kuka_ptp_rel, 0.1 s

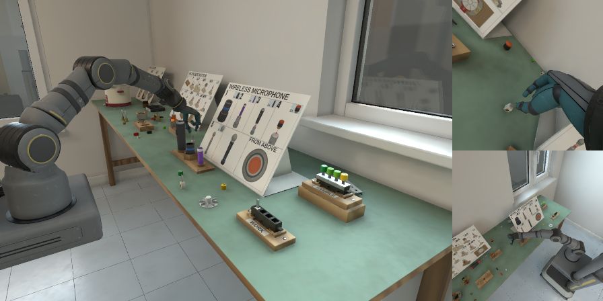R joints -33 48 0 62 -35 39 55, 611 303 68, 7 0 -100, 100 1 7, 7, tips 13 25 105, 13 53 106, 5 37 62. Torso joints 434. Base. Camera 129 -768 379, 49 81 -33, 86 -52 -1

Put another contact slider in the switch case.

PTP_REL {A1 -0.15, A2 0.42, A3 -0.33, A4 0.38, A5 -0.23, A6 -0.74, A7 0.55}
GRIP(0.0)
SET_thumb({thumb_x 0.0, thumb_y 1.0, thumb_z 0.0})
SET_index({index_x 0.0, index_y -1.7, index_z 0.0})
